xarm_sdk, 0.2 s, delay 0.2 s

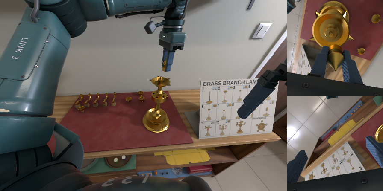R 320 -148 343, 0 0 -100, 0 100 0, 110. L 497 122 343, 0 0 -100, 79 61 0, 26. Base. Head 26 37. Camera 108 38 487, 72 35 -60, 44 -90 0
right.set_servo_cartesian([319.7, -148.5, 342.6, 180.0, 0.0, -180.0])
right.set_gripper_position(850)
left.set_servo_cartesian([497.1, 122.1, 343.4, 180.0, -0.3, 127.6])
left.set_gripper_position(201)
base.move(0.0, 0.0, 0.0)
head.move(25.8, 37.2)

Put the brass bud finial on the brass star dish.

right.set_servo_cartesian([319.6, -148.5, 342.7, 180.0, 0.0, -180.0])
left.set_servo_cartesian([477.4, 128.1, 337.5, 180.0, -0.3, 127.6])
left.set_gripper_position(0)
base.move(-0.1, -0.1, 0.0)
